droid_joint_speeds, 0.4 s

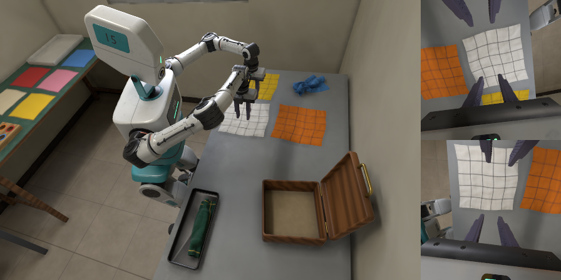R joints 114 -10 -107 70 120 -80 1, 428 109 148, 0 -1 -100, 96 -29 0, 40. L joints 92 50 -80 98 93 -101 -58, 473 257 148, 0 0 -100, -96 29 0, 42. Torso joints 311. Base. Camera 473 -749 1052, -17 61 -77, 99 9 -15

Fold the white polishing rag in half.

[-0.01, 0.01, 0.00, 0.01, 0.00, 0.01, 0.00, 0.69, 0.00, -0.01, 0.00, 0.00, 0.00, 0.00, 0.00, 0.68, 0.000, 0.000, 0.000, 0.289]
